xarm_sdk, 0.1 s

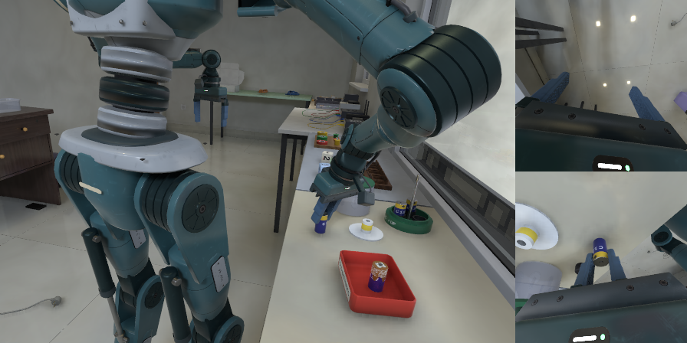R 246 -300 43, 14 31 -94, -90 43 1, 25. L 463 218 168, 0 0 -100, 0 100 0, 110. Base. Camera -394 -492 369, 82 48 -33, 52 -85 6
right.set_servo_cartesian([245.7, -300.0, 42.7, 179.6, 19.8, -115.6])
right.set_gripper_position(191)
left.set_servo_cartesian([463.5, 218.3, 168.2, -180.0, -0.1, -180.0])
left.set_gripper_position(850)
base.move(0.0, 0.0, 0.0)

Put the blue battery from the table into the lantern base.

right.set_servo_cartesian([245.9, -300.2, 76.8, 179.7, 19.8, -115.6])
right.set_gripper_position(0)
left.set_servo_cartesian([463.5, 218.3, 168.3, -180.0, -0.1, -180.0])
